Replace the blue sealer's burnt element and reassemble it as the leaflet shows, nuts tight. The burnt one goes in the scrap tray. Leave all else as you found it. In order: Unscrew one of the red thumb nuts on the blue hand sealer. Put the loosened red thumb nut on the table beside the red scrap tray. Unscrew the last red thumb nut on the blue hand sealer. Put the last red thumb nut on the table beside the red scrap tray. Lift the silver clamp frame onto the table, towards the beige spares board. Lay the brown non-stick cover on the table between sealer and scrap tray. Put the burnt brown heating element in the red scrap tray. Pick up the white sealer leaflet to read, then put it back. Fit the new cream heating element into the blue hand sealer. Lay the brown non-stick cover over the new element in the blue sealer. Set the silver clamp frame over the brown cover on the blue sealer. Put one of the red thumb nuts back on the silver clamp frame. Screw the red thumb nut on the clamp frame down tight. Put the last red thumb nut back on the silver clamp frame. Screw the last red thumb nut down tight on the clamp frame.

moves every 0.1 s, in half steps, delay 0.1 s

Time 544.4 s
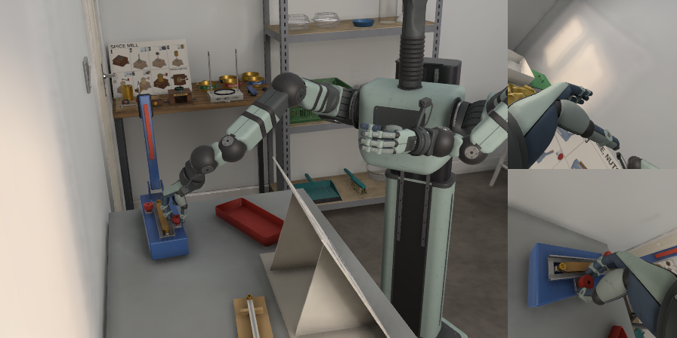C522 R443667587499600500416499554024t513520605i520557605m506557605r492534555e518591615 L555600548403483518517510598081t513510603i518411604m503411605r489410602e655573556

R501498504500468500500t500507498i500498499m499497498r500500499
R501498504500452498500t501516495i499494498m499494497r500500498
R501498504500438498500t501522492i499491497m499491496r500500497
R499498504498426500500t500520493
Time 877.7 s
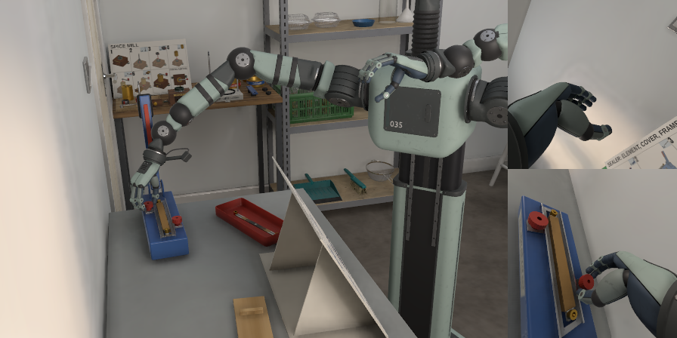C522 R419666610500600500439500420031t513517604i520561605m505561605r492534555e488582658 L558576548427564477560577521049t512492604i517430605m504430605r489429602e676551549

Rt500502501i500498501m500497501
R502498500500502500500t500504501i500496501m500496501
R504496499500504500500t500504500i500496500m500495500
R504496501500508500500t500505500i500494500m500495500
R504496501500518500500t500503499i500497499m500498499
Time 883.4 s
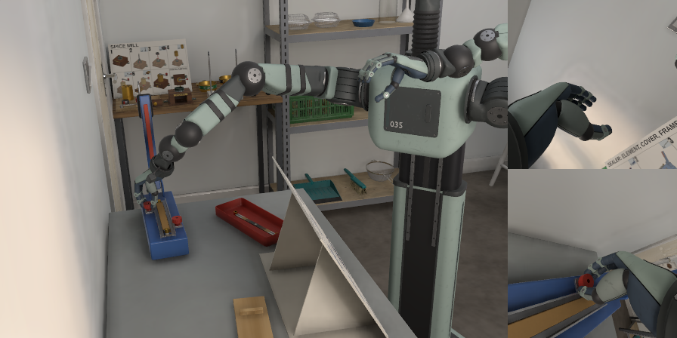C522 R420667610500600500417500556019t513522604i520554605m505554605r492535547e493586627 L557576548427564477561577521049t512492604i517430605m504430605r489429602e676551549

R502498501500482500500i500501500m500501500r500499501
R502498501500466500500
R502498501500444500500t500500499i500501500m500501500
R502498501500424498500t500498500i500503500m500503500e485468584
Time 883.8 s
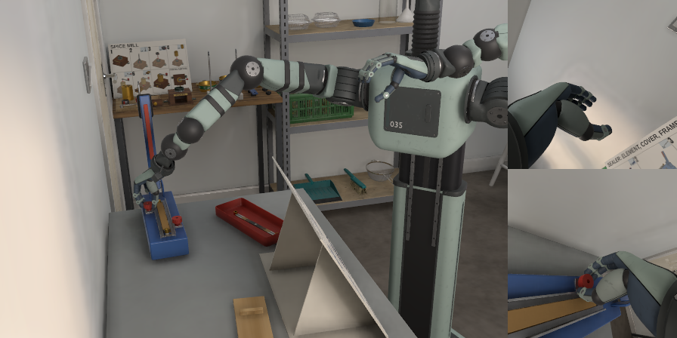C522 R419667610500600500408500540023t513520604i520556605m505555605r492534548e492583631 L557576548427564477561577521049t512492604i517430605m504430605r489429602e676551549

R502498501500410498500t500495500i500505500m500506500r500500502
R502498500498404499500t500496500r500499504
R504498499498406499500t500499500i500503500r500499505
R504498499498410500500m501501500r500500504
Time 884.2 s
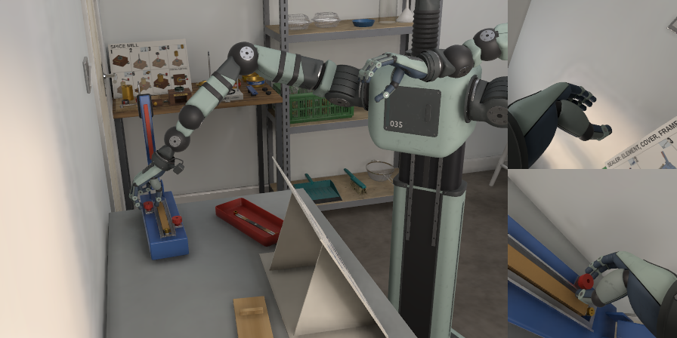C522 R419666611500600500403500476031t513516604i520560605m505560605r492534551e490577649 L557576548427564477561577521049t512492604i517430605m504430605r489429602e676551549

R501498498498408500500r500500503
R502498500498410500500
R503498503500440500500
hold
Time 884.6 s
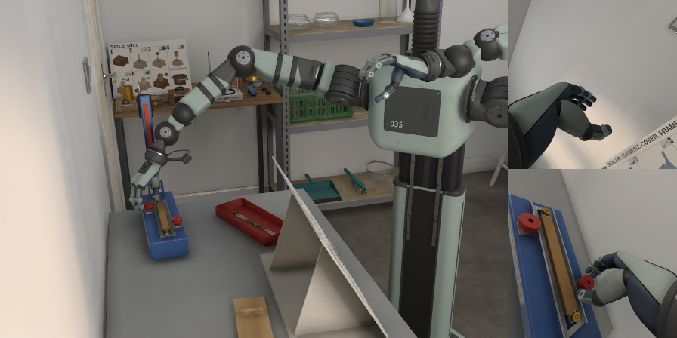C522 R419667610500600500436500423031t513517604i520561605m506561605r492533555e489581658 L557576548427564477561577521049t512492604i517430605m504430605r489429602e676551549

hold
hold
hold
Rt500501500i500498500m500499500
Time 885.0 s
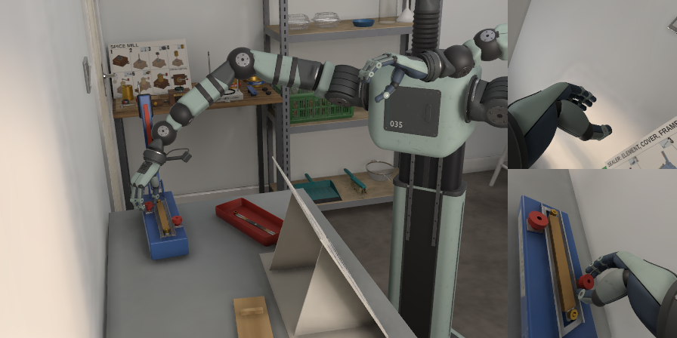C522 R419666610500600500439500421031t513517604i520561605m506561605r492533555e488582658 L558576548427564477561577521049t512492604i517430605m504430605r489429602e676551549

Rt500505500i500495500m500495500
R502498501500504500500i500495500
R504496499500508500500t500504500i500495500m500495500
R504496499500518500500t500504500i500496500m500497500
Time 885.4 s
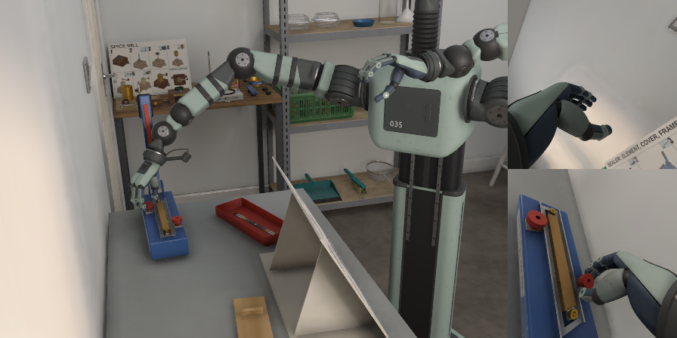C522 R419667611500600500437500422023t513521604i520557605m506556605r492533555e488582658 L557576548427564477561577521049t512492604i517430605m504430605r489429602e676551549

R504496499500534500500t500504499i499498499
R502496500500562500500t501512497i499495498m499495498r500501499
R502498501500586502500t503520493i498491497m499491496r500500497
R502496501500598502500t503521493i499491497
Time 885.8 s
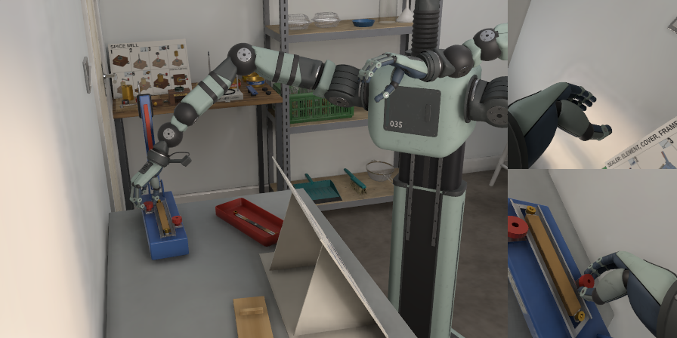C522 R419667611501600500415501447019t512522604i520554605m505554605r492534554e489579657 L557576548427564477561577521049t512492604i517430605m504430605r489429602e676551549

R502496501502600501500t503522493i498489497m500490496r500500498
R502496501502600501500t503521493r500500498
R502496501502600501500r500500498
R501496504500588502500r500500498
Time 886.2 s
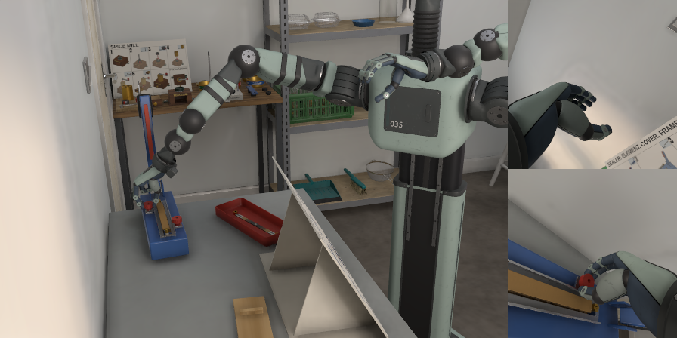C522 R419667610500600500401500517018t512523604i520554605m505554605r492534551e490578642 L557576548427564477561577521049t512492604i517430605m504430605r489429602e676551549

R503496503500572502500
R503496503500542502500i499490497r500501498
R503496503t503521493m500492497
Rt503520494i499491497
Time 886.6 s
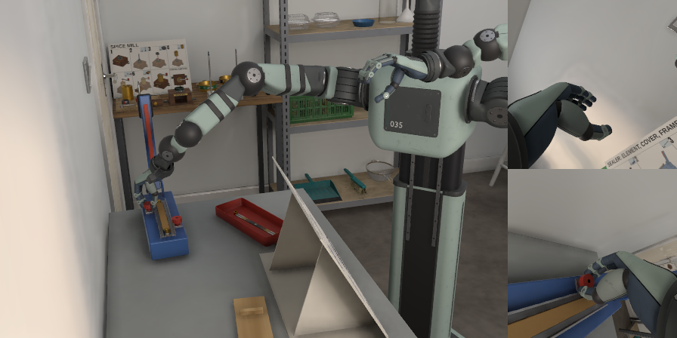C522 R420667610500600500417500556018t512523604i520554605m505554605r492534549e492586627 L557576547427564477561577521049t512492604i517430605m504430605r489429602e676551549

Rt503519494r499501499
Rt502514496i499494498m500494498
Rt500505499i499498499m500498499r501500500
R503496503500494500500t499500500i500501500m500501500r501499501
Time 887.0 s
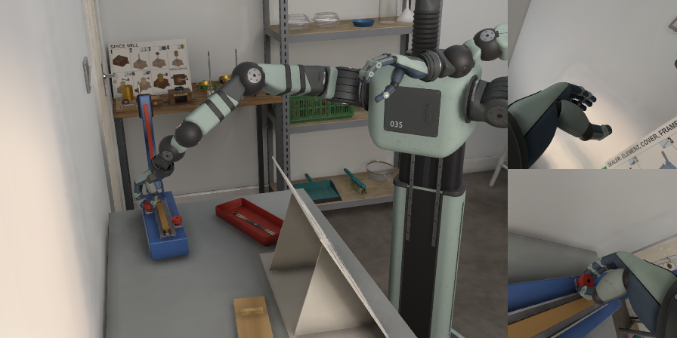C522 R420667610500600500417500556019t512523604i521554605m506554605r491535548e492586627 L557576548427564477561577521049t512492604i517430605m504430605r489429602e676551549

R503496503500482500500t500499500
R502496501500466500500i500501500m500501500
R502498501500444500500i500501500m500501500
R502498500500424498500t500498500i500503500m500503500
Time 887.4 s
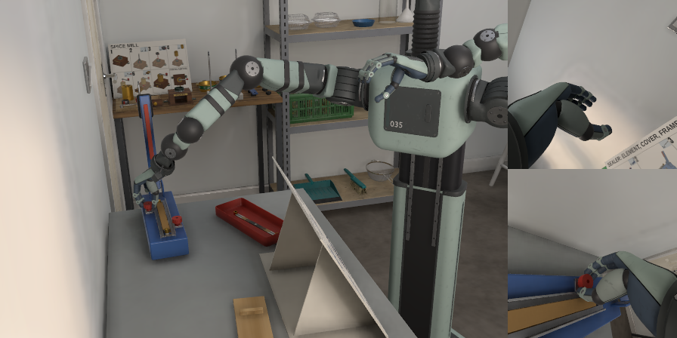C522 R419667610500600500408500540023t513520605i521556605m506555605r492534549e492583631 L557576548427564477561577521049t512492604i517430605m504430605r489429602e676551549

R502498500498410499500t499496499i500505500m500506500r500500502
R502498500498404499500t499496499r499499504e489490593
R504500499498406500500t500498500r499499505
R504498499498408500500r500500504
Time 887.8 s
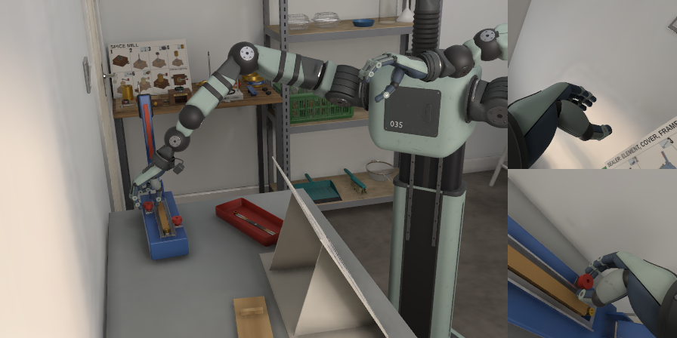C522 R419666611500600500403500477031t512517604i521560605m506561605r492534552e490577649 L557576548427564477561577521049t512492604i517430605m504430605r489429602e676551549

R504498499498406500500
R502496500500410500500t500501500i499501500r500500502
R502496501500442500500
R502496501500476500500
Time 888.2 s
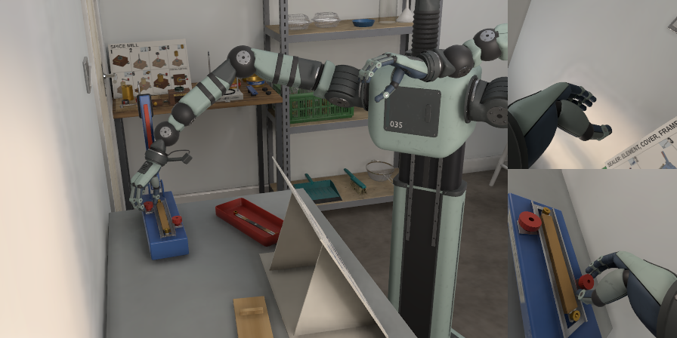C522 R419666610500600501436500423032t512517604i520561605m506561605r492534555e489581658 L557576548427564477561577521049t512492604i517430605m504430605r489429602e676551549

hold
hold
hold
hold
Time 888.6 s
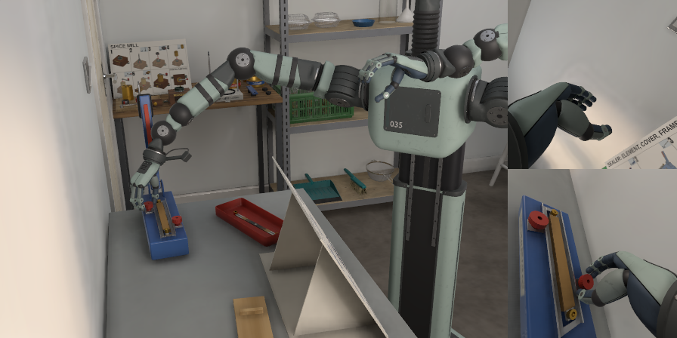C522 R419666610500600501440500420032t512517604i520562605m506561605r492533556e488582658 L557576548427564477561577521049t512492604i517430605m504430605r489429602e676551549

R502498501500502500500t500503500i500497500m500496500
R502498501500504500500t500505500i500496500m500495500
R504498499498504500500i500496500m500495500
R504496499498506500500t500504500i500496500m500495500
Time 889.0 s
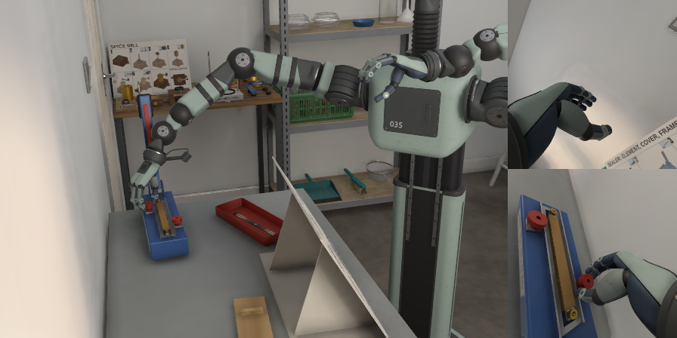C522 R419666611500600500438500421025t513520604i520558605m506558605r492533556e488582658 L557576548427564477561577521049t512492604i517430605m504430605r489429602e676551549

R504496501500518500500t500499500m500499500
R502498501500534500500t501506499m500498499r500500499
R502498500500562500500t502513497i500496499m499495498r500500498
R504498499502586500500m499494498r500500497
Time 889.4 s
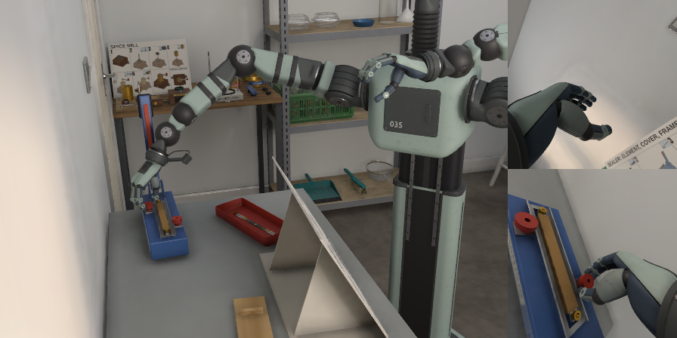C522 R419667611500600500425500434021t512522604i520556605m506555605r492533555e489581658 L557576548427564477561577521049t512492604i517430605m504430605r489429602e676551549

R504496499502598501500t502514496i499495498m500494498
R502496500502600501500t503516495i499493498m500494497r500500498
R502496500500602502500t503517494i499492497m500493496r500500498
R502496500500602502500t504519493i499491497m500492496r500500498
